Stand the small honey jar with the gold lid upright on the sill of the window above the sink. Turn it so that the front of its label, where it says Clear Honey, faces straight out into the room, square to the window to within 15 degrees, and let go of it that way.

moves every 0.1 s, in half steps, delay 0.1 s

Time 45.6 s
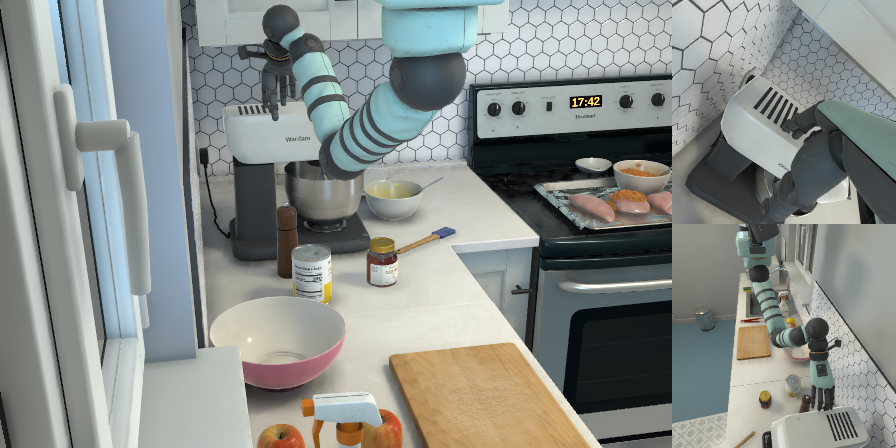C523 R458621705500600500483500599096t515488623i526605624m505606625r484606622l460602603e498626630

hold
B499498500
B497492500
B494483500
B491475500
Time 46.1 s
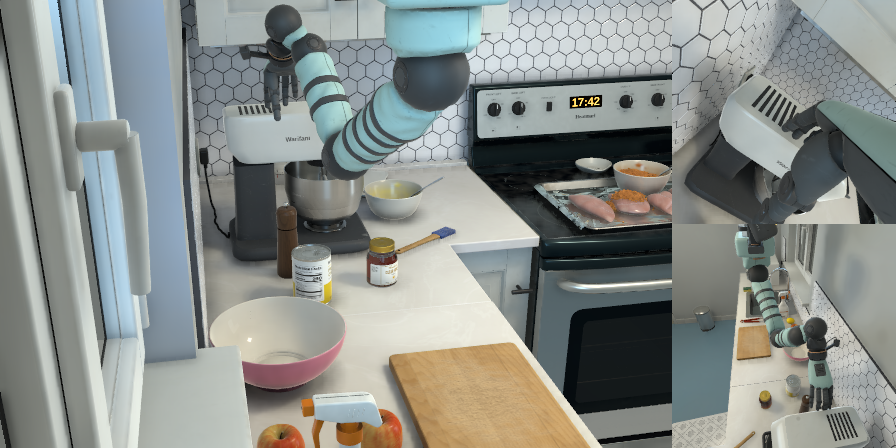C523 R460621704500600500483500599096t515488623i526605624m505606625r484606622l460602603e500626630

B489467500
B486460500
B484453500
B482448500
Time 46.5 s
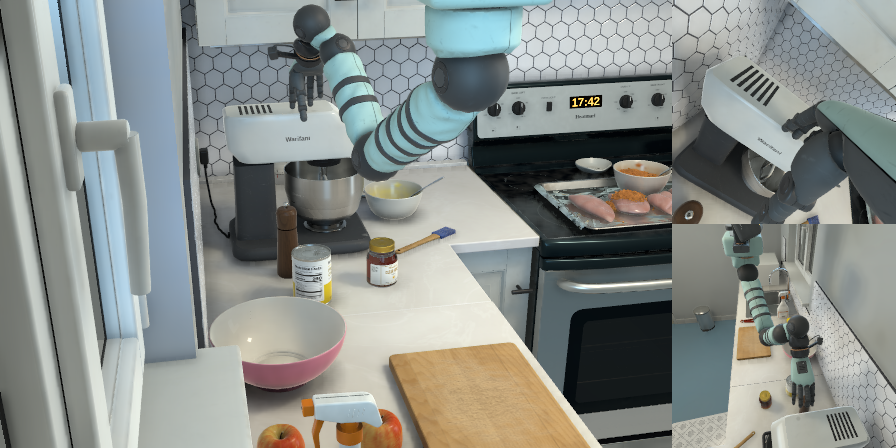C523 R477621702500600500483500599096t515488623i526605624m505606625r484606622l460602603e514626628

B481444500
B479440500
B478437500
B477436500
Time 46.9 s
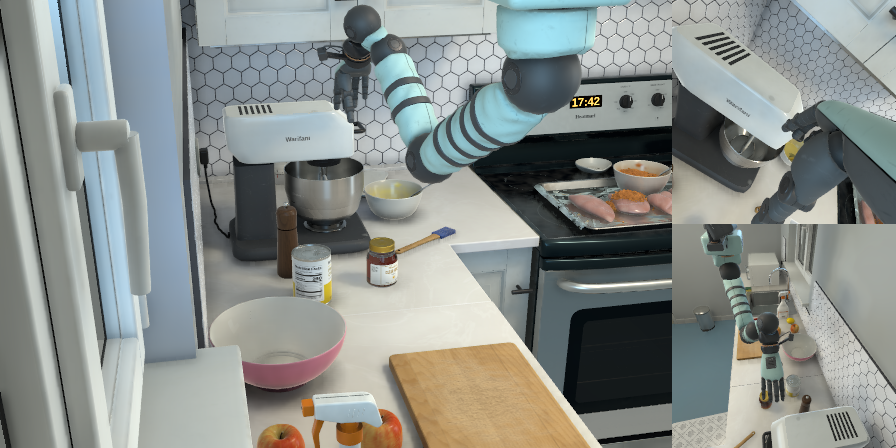C523 R503621698500600500483500599096t515488623i526605624m505606625r484606622l460602603e540626624

B477435500
B478436501
B479438501
B479440500
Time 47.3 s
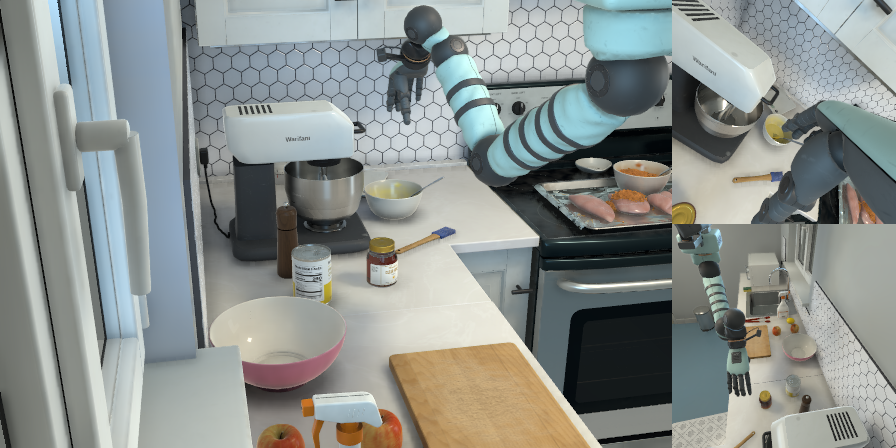C523 R533621693500600500483500598096t515488623i526605624m505606625r484606622l460602603e570626619

B480444500
B482448500
B484454500
B486460500
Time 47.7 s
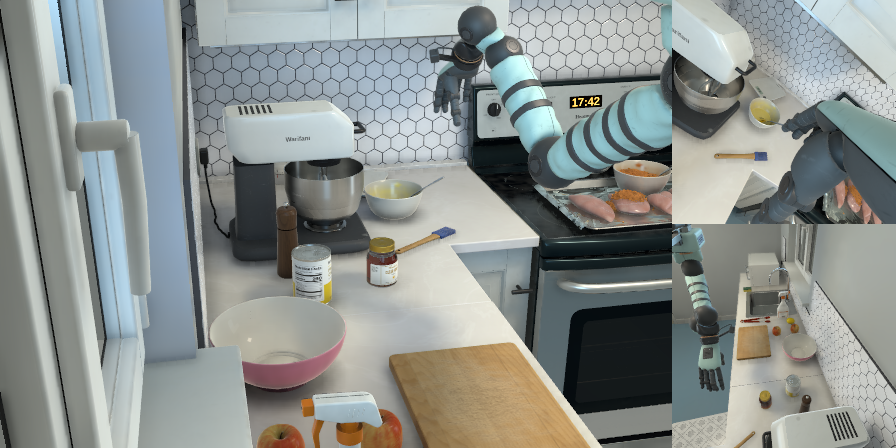C523 R558621688500600500483500598096t515488623i526605624m505606625r484606622l460602603e596626614

B489467500
B491475500
B494483500
B497491500
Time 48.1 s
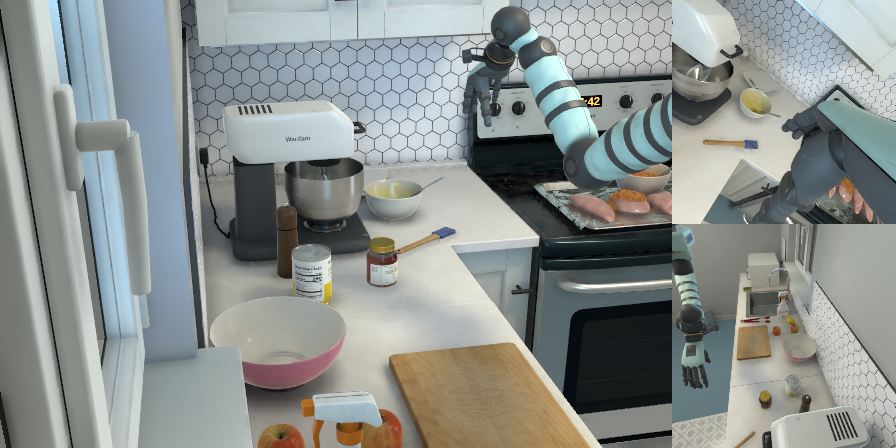C523 R573621686500600500483500598096t515488623i526605624m505606625r484606622l460602603e612626612

hold
hold
hold
hold
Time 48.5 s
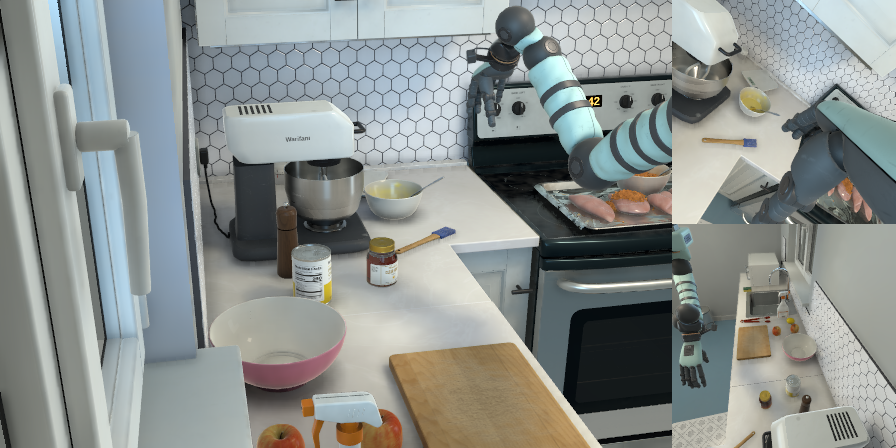C523 R574621686500600500483500598096t515488623i526605624m505606625r484606622l460602603e614626612

hold
R496504498498500502500t500503501i500497501m500497500r500497500l501498501
R492510496496502506500t500505501m500499500r500496500
R482524492492504512500t500517504i499492503m500495501
R472538488488508518500t500501500i500499500m500498500
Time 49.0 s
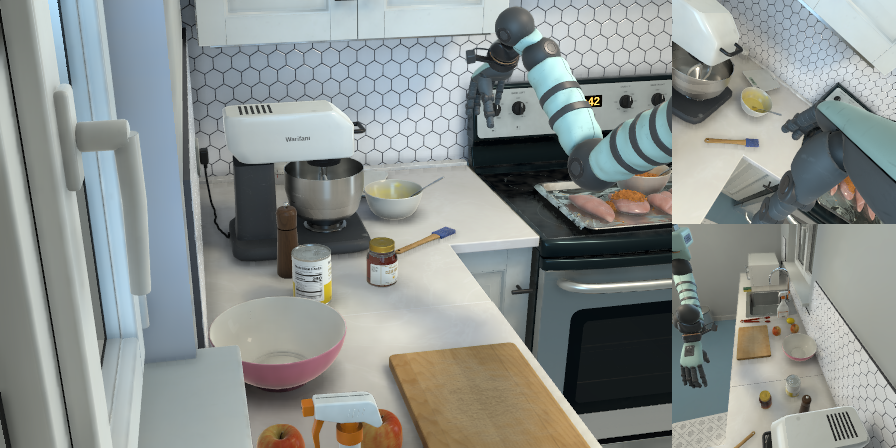C523 R573622685498600498483501599096t515490624i526603625m505605625r484604622l461600604e614626611

R462552483486510524500
R454562483484512528500
R446574483488514528500
R442584485494514526500t500499500
